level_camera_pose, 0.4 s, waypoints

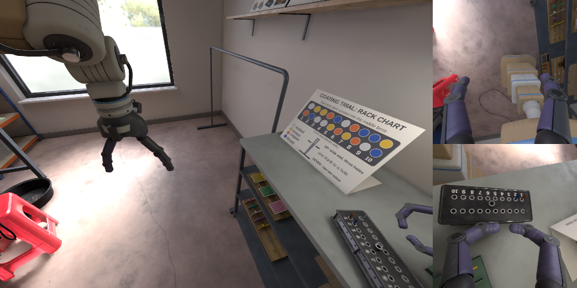R 474 423 192, -53 82 23, 11 -20 97, 14, tips 0 -16 130, 0 15 130. L -191 277 282, 0 100 0, 100 0 3, 126, tips 0 75 146, 0 -74 147. Base. Head -2 36. Camera 1335, 0 59 81, 100 0 0
R619606298447582523511480597014t500500500i500500500 L452569320500600500600500503126t500500500i500500500 B500500500 E500500

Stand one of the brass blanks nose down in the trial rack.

R636610284479598508458484589013t500501500
